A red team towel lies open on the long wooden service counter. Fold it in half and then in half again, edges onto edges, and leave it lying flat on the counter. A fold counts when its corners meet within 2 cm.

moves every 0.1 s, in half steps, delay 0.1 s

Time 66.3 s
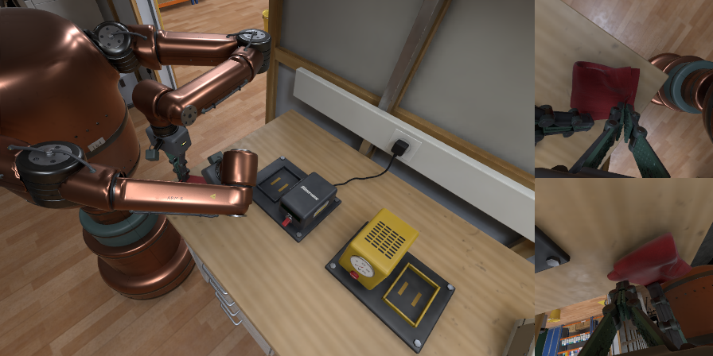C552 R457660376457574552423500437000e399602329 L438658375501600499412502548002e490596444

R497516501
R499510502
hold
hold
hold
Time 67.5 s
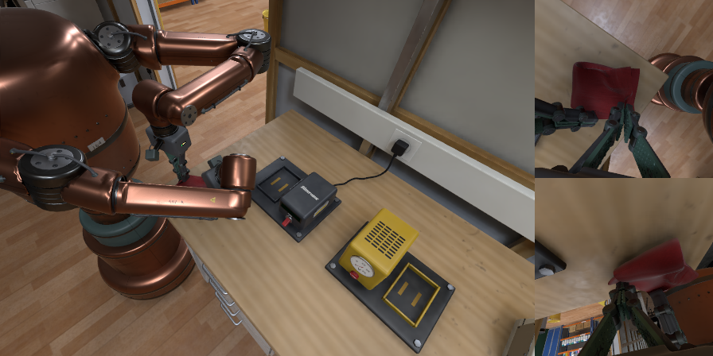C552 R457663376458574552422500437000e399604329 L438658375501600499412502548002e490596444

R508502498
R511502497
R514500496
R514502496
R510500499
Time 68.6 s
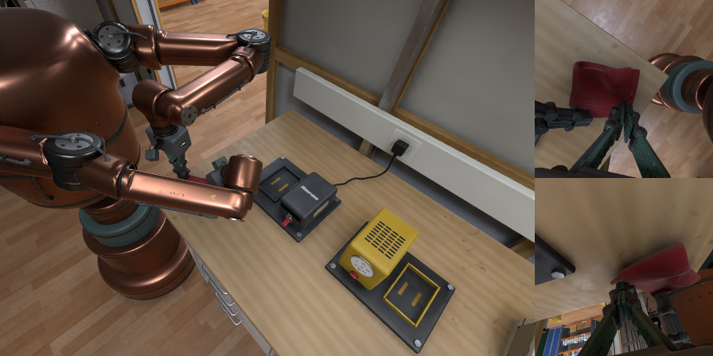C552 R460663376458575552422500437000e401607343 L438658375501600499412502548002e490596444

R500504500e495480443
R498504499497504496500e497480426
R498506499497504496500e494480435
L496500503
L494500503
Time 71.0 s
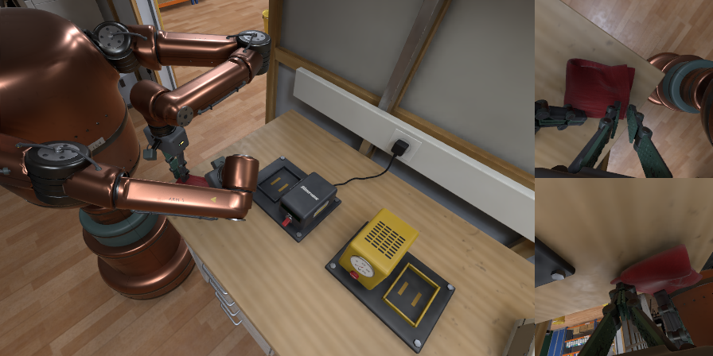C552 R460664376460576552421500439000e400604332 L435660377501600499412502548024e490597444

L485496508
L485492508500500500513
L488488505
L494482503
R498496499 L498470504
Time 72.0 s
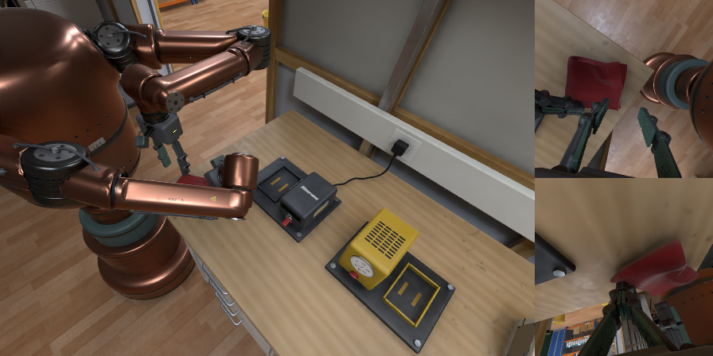C552 R460662375460576552421500439000e400602330 L433651380501600499412502548060e490592445

R501442448490500493500 L512444545
R501444439489500492500 L509458534
R499454443489500492500 L505476521
R500466454492500493500
R499480472
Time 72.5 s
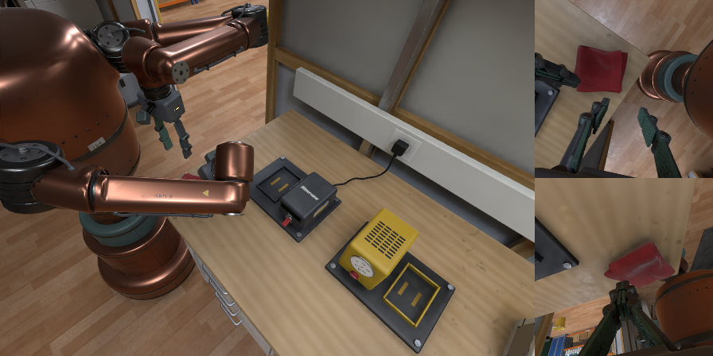C552 R460651366464581547421500439000e398592320 L435641388501600498412502548060e488583457

hold
hold
R498498499
hold
hold
R490496493500500496540
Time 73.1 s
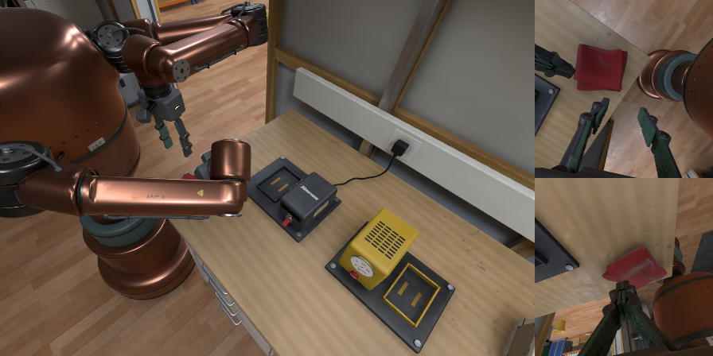C552 R460649363465582545421500439000e397589317 L435640388501600499412502548060e488583457

R480494482501500489540
R460488465502500479540
R438482446504500468540
R417474430507498458540e375472314
R400470421506498451540e344482309
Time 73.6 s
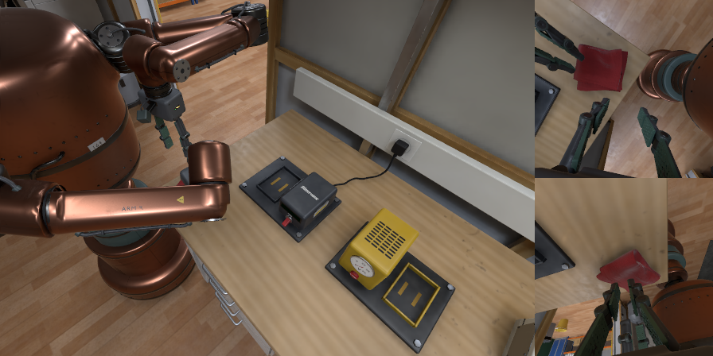C552 R452647356477586546422512439028e386584296 L435640388501600499412502548060e488583457

R388474417509498446540e321492319
R380480419508498443538e302502336
R375494428509498441500
R370508437508498439500
R368522445508498439500
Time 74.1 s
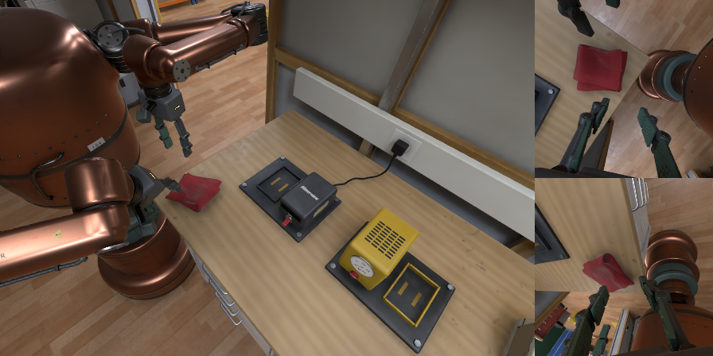C552 R433644343507587549431540439068e357583269 L435640388501600499412502548060e488583457

R369530452508498439500
R380544465508498443500
R397556476508498447500e296566483
R420574493507498454500e338568501
R441588504506498460500
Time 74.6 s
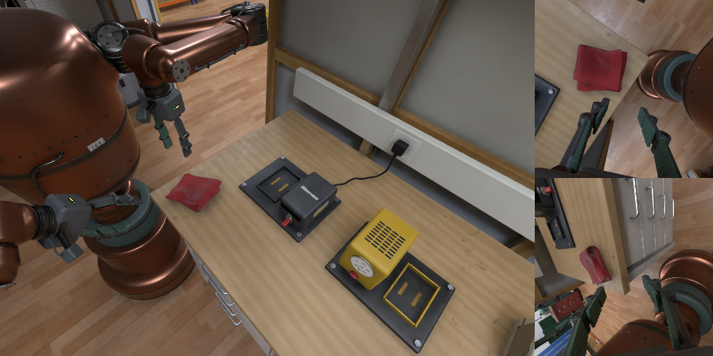C552 R410651335540575553454567441075e312594255 L435640388501600499412502548060e488583457

R456600515504498463500
R466606520505498466500
R472602521505500471500
R476592519504500472500
R482572516502500479500
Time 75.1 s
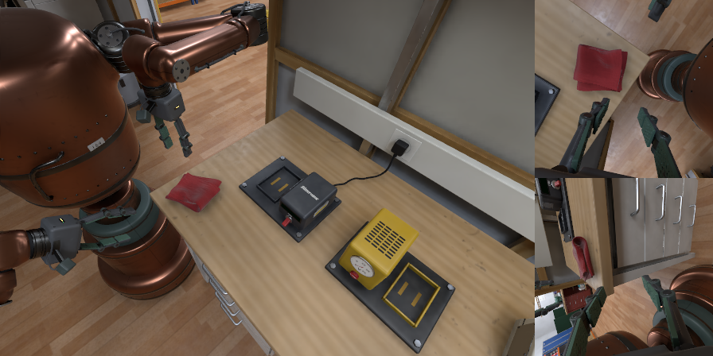C552 R401672338557560556473578444075e289614260 L435640388501600499412502548060e488583457

R488552509501500485500
R493530505
hold
hold
hold
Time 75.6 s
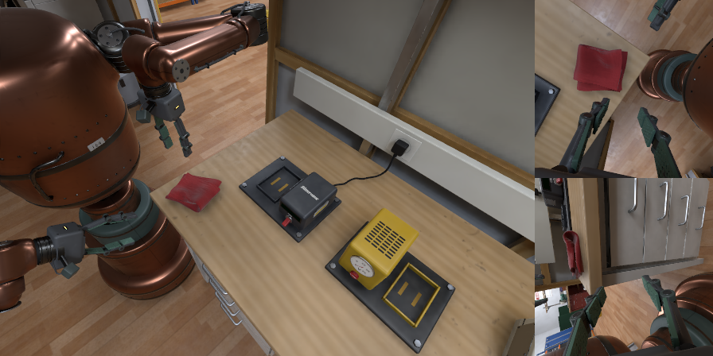C552 R400679339561556557478580444075e284621263 L435640388501600499412502548060e488583457

hold
R503486504499496502460 L505500498500498500460
R506470506499492506460 L513500493500498500460
R513438509497484510460e552452476 L525500487500498500460
R520412513496478516460 L537500482500498500460
R530396521496472520460 L546502477500496500460
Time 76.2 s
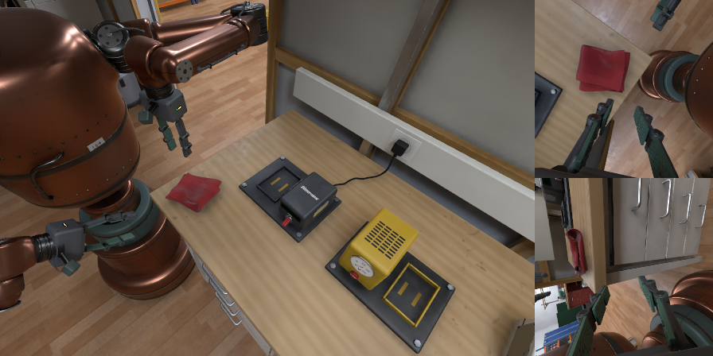C552 R401674340556558559479579443056e287619262 L437640387501600499412502547040e488583457

R538398527495470522460 L554506475500496500464
R553416540495468522460 L559514471501496498500
R568440551495470522466 L564522466501496498500
R582462563496470520500e677480509 L565530464500496500500
R586478567496472520500 L565536467500496500500
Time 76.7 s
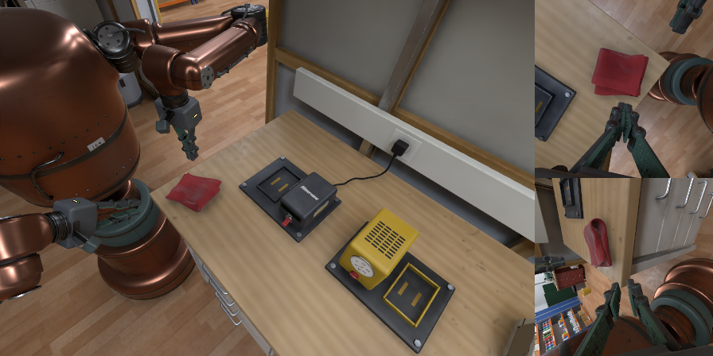C552 R412657347532567566480574435007e317608257 L449643381501600500410501545000e488585458

R579494568496476516500 L555544473498496499500
R564508562496482512500 L544550478
R545522552 L525556487
R528530540499496502500 L513556493e499518502
R515534526 L504552497
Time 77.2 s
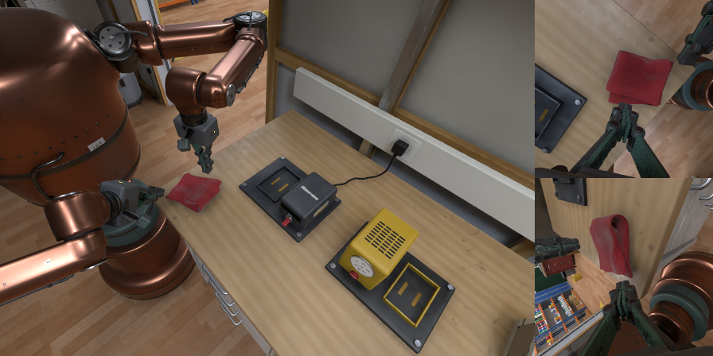C552 R424658359518571568482571432000e341608263 L457653377501600499410501543000e488590458

R507532517500500500500 L500546500
R504528509 L498542499
R502524505 L498536499
R501518503 L500528500
R501512503 L500520500
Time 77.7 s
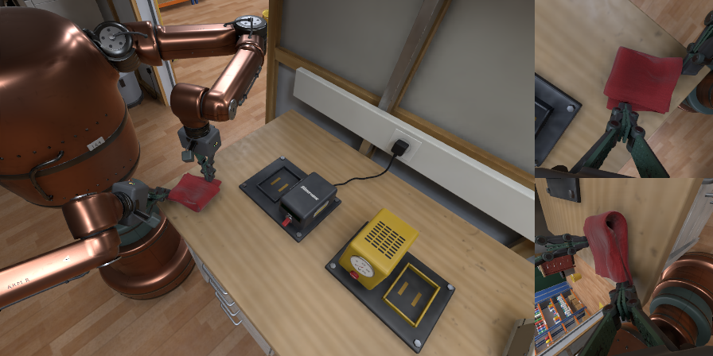C552 R425663361518571568482571432000e343612265 L457661377502600499410502543000e488593458

hold
hold
R500502500
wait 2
R500502500
R500504500 L500502500
L502502501
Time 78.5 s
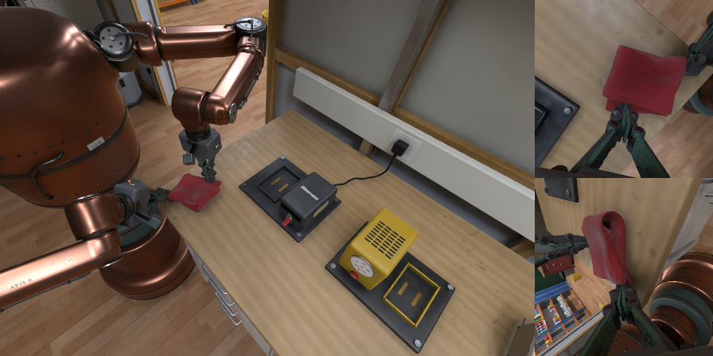C552 R426664361518571568482571432000e343612265 L457662377502600499410502543000e488593458

L504502500
L508500502
L511500501
L511498501
L509500500
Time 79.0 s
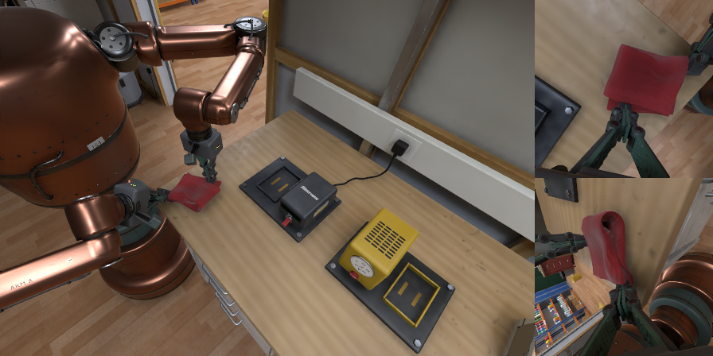C552 R426664361518571568482571432000e343613265 L459663377502600499410502543000e487593459

hold
hold
hold
L500502500
L500504500
hold
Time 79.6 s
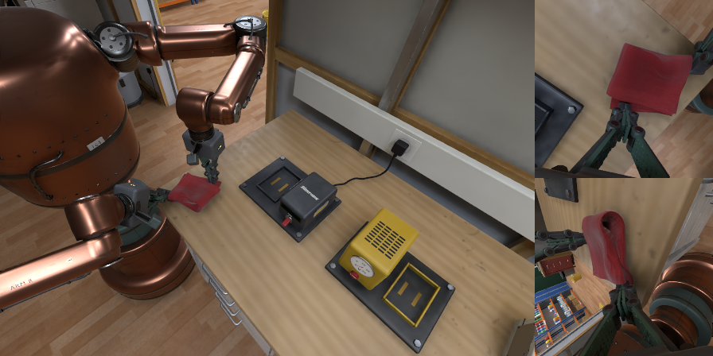C552 R426664361518571568482571432000e343613265 L460663377502600499410502543000e487593459

L500504500
hold
L503502499
L507500499
L510500499
